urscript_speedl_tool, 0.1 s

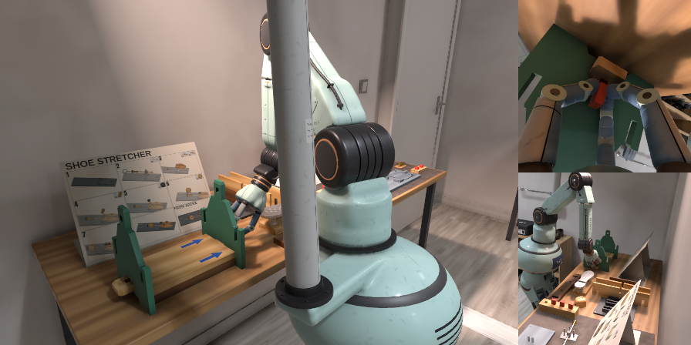R -85 447 851, -53 74 -40, 64 5 -76, 6, tips 0 -15 146, 5 7 143, -6 7 144. Base. Camera 510, 0 30 95, 100 1 0

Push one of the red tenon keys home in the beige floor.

speedl(in_tool([-0.007, -0.002, -0.015, -0.06, -0.04, 0.00]), a=5)
rq_move(245)
set_thumb([0.000, -0.042, 0.016])
set_index([0.041, 0.031, 0.021])
set_middle([-0.041, 0.030, 0.021])
set_base([0.000, 0.000, 0.00])
